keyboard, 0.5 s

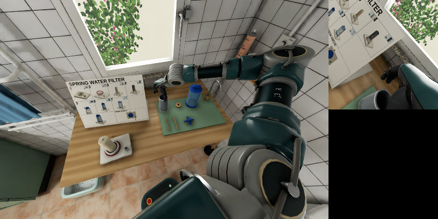R -26 477 462, -1 100 -1, -62 0 78, 74, tips 15 2 124, 24 92 125, 6 91 125, -10 40 66, -21 39 60. Base. Head -31 53. Camera 656, 0 80 60, 100 0 0

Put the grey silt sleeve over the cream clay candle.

> d14 f4 w23 q2
